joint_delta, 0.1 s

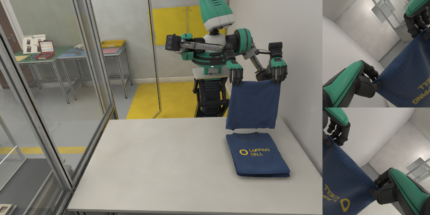R joints 116 24 -103 115 51 -77 90, 478 37 401, 34 -2 -94, 93 16 34, 1, tips 22 40 123, 21 59 127, 4 54 125, -12 49 122, -28 50 109. L joints 29 25 3 127 34 -94 1, 495 242 401, 35 -2 -94, -90 28 -34, 4, tips 15 -42 122, 21 -60 125, 4 -60 125, -13 -57 123, -28 -57 109. Torso joints 372. Base. Camera 1604 -375 977, -85 -3 -53, 1 100 -8

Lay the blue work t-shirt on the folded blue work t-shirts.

R484495487499477505513499t496521491i499481493m501493496r500500500l500500500 L471497502500493526492496t503482492i499513495m501506497r501501499l500500500 B500500500
